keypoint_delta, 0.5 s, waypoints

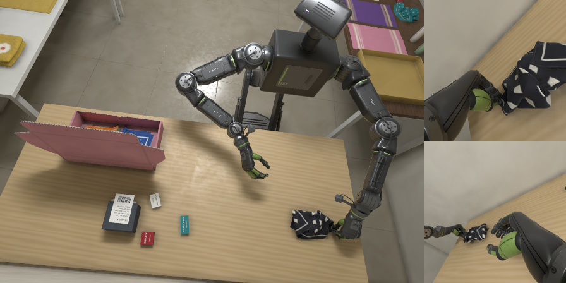R 329 945 314, 88 34 -33, -35 -2 -94, 24, tips 15 27 125, 21 66 125, 4 66 125, -12 67 122, -27 69 109. L 657 1054 83, 0 100 -1, 26 1 97, 0, tips 15 -40 125, 21 -51 126, 4 -50 126, -13 -47 122, -27 -49 110. Base. Camera 1082, 9 90 42, 100 -10 0

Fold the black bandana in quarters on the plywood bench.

R500500500501500504498500496t500500500m500500500r499501500l500500500 L500475510498501492497500492t503477490i499513495m500506497r500500500l500500500 B500500500
